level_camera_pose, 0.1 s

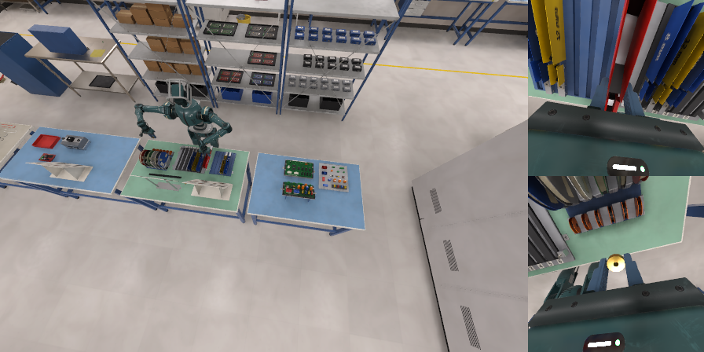R -1226 1582 1208, 0 100 0, -99 0 16, 29. L -622 1653 1013, 0 100 0, -99 0 14, 27. Base. Camera 1799, 0 91 42, 100 0 0
R193896552500600500401500516029 L344913503500600500401500514027 B500500500

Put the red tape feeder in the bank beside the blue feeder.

R193896552500600500401500516000 L330913505500600500401500514000
